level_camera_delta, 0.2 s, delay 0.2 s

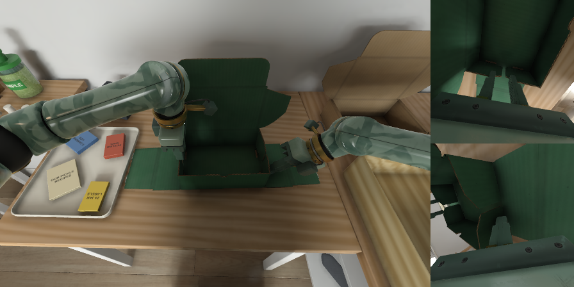R 155 463 277, -64 76 6, 77 64 9, 0. L -93 413 306, 0 100 4, 3 4 -100, 28. Base. Head 0 52. Camera 492, 0 78 62, 100 0 0

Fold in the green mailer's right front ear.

R436502488489501500500 L498514502499500500504 B500500500 E499500
